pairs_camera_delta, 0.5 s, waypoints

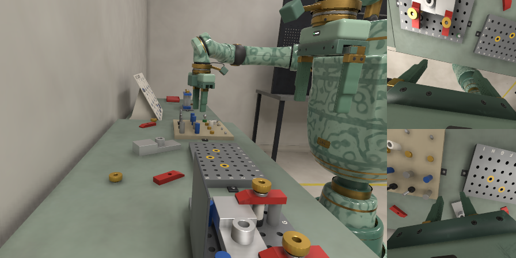R 21 -79 877, -6 96 27, 49 26 -83, 40. L 218 -52 422, -5 96 26, -10 -26 96, 110. Base. Camera 269, 6 -97 -25

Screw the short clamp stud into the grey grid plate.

R: position x=-68 y=-8 z=+138 rotation rx=-1.3 ry=+0.5 rz=-0.1 | L: position x=+0 y=+0 z=+1 | base forward=+0 left=+0 turn_left=+0.0
